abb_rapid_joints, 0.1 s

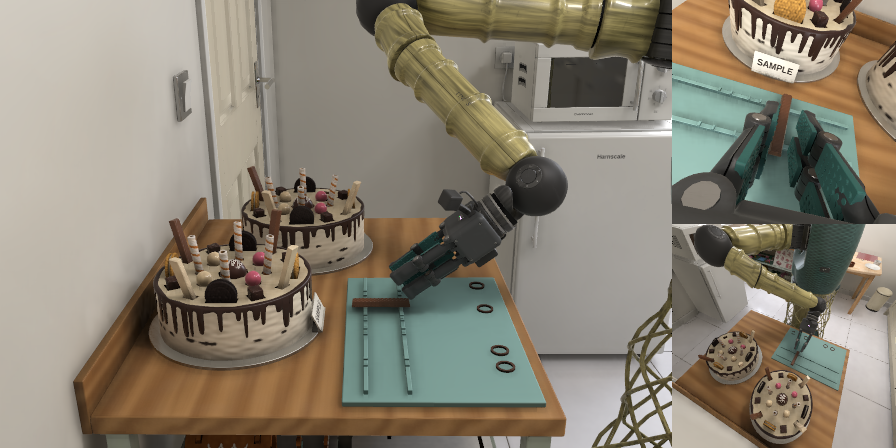R joints 99 29 55 132 -147 -96 132, 634 -90 64, 75 -25 -62, -32 -95 0, 21. Torso joints 703. Base. Camera 1002 798 512, -26 -90 -35, -96 28 -2
MoveAbsJ [98.6,28.8,54.7,132.3,-147.5,-95.7,132.3], vmax, fine, tool0;
g_MoveTo 20.6;
Set_torso [703.3];
Set_base [0.0,0.0,0.0];

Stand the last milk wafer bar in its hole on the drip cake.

MoveAbsJ [97.5,28.6,53.5,130.9,-149.2,-94.6,132.7], vmax, fine, tool0;
